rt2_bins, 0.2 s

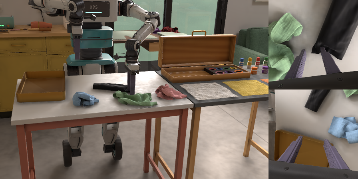R 517 -149 227, -26 0 -97, 97 -2 -26, 65. L 562 139 15, -1 0 -100, -100 -1 1, 44. Base. Camera 2111 -300 618, -90 27 -35, 27 96 3

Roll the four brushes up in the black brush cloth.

0 128 128 128 128 128 128 126 128 128 128 128 128 128 171 128 128 128
